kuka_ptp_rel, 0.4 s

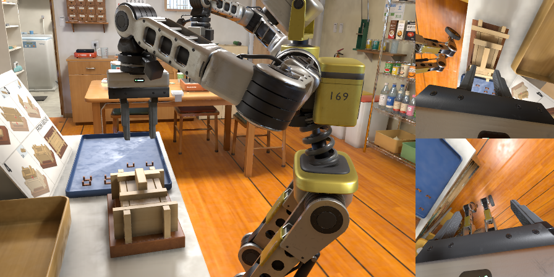R joints 128 50 -100 108 -61 101 -113, 374 -208 275, 0 0 -100, -14 -99 0, 110. L joints 122 86 -100 110 -80 110 -35, 339 418 206, 0 0 -100, 88 48 0, 38. Torso joints 391. Camera 63 1058 423, 20 -93 -31, -98 -22 2

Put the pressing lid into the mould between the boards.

END
